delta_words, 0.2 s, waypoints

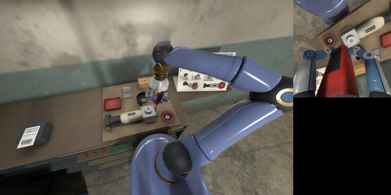R 55 453 355, -1 100 0, -69 0 73, 38, tips 0 -29 145, 20 12 145, -25 15 145. Base. Head -14 52. Camera 696, 0 78 62, 100 0 0

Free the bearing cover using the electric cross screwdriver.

R left 1 down 8 close 15t500531483i465480473m537476474 B500500500 E499500
